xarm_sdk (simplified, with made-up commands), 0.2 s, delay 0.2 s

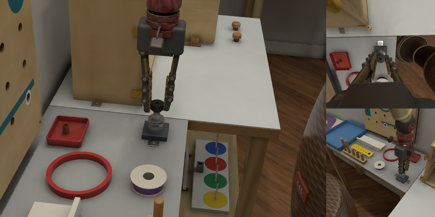R 455 -229 89, 0 0 -100, -99 14 0, 27. Camera 525 631 629, -8 -83 -55, -100 6 6
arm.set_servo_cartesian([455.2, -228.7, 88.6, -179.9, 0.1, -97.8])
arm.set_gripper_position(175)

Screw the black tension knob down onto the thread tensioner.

arm.set_servo_cartesian([455.3, -229.0, 88.8, -180.0, 0.0, -123.0])
arm.set_gripper_position(139)
